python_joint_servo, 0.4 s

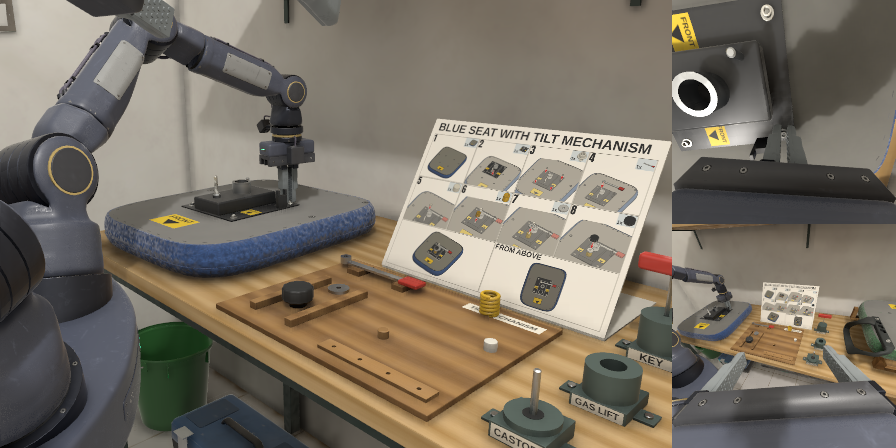R joints 28 -22 -22 100 44 95 79, 283 -345 415, 62 67 -41, 75 -66 5, 110. L joints 45 36 17 68 -29 68 87, 470 541 87, 0 0 -100, 94 34 0, 8. Torso joints 428. Base. Camera 248 -724 391, 24 93 -28, 97 -25 0
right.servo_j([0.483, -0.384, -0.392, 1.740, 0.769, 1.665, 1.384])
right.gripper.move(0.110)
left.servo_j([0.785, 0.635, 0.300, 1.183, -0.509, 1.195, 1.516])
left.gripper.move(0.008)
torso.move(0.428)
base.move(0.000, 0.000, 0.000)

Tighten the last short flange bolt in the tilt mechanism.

right.servo_j([0.483, -0.385, -0.391, 1.738, 0.769, 1.666, 1.386])
left.servo_j([0.863, 0.660, 0.452, 1.173, -0.612, 1.232, 0.797])
left.gripper.move(0.000)
